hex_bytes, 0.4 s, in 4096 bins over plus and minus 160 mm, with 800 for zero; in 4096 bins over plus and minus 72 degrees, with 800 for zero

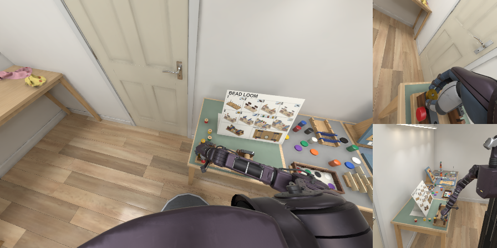R 74 661 249, -1 100 -1, -53 0 85, 18, tips 12 23 104, 21 54 105, 5 55 105, -8 35 48, -18 34 43. Base. Head -8 55. Camera 747, 0 82 57, 100 0 0

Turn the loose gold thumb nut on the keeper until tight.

7FB8057FD7FE7FE9AAF497FC7D781B80080E80680281980F80180A7F0800800800800800800800800
